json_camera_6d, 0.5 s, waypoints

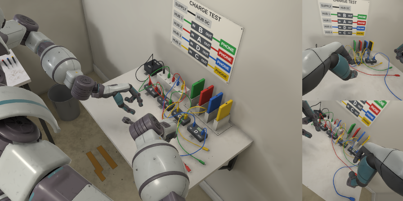R 50 172 1110, 1 68 73, 69 -53 49, 23, tips 24 26 134, 25 85 136, 9 55 93. L -71 30 1260, 59 73 36, -67 68 -28, 14, tips 21 -34 154, 23 -83 155, 9 -54 93. Base. Camera 1882, 0 -69 -73
{"right": {"position": [0.050, 0.172, 1.110], "rotation": [-0.720, -0.506, 0.475, 0.694, -0.530, 0.488], "gripper": 0.023, "thumb": [0.024, 0.026, 0.134], "index": [0.025, 0.085, 0.136], "middle": [0.009, 0.055, 0.093]}, "left": {"position": [-0.071, 0.030, 1.260], "rotation": [0.449, 0.073, -0.891, -0.673, 0.684, -0.283], "gripper": 0.014, "thumb": [0.021, -0.034, 0.154], "index": [0.023, -0.083, 0.155], "middle": [0.009, -0.054, 0.093]}, "base": [0.000, 0.000, 0.000]}

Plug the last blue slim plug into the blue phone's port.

{"right": {"position": [0.076, 0.285, 1.080], "rotation": [-0.763, -0.473, 0.441, 0.646, -0.559, 0.519], "gripper": 0.010, "thumb": [0.025, 0.034, 0.132], "index": [0.027, 0.075, 0.133], "middle": [0.009, 0.055, 0.091]}, "left": {"position": [-0.023, 0.111, 1.175], "rotation": [0.461, -0.161, -0.873, -0.634, 0.628, -0.451], "gripper": 0.011, "thumb": [0.022, -0.035, 0.153], "index": [0.023, -0.081, 0.155], "middle": [0.009, -0.054, 0.094]}, "base": [0.000, 0.000, 0.000]}
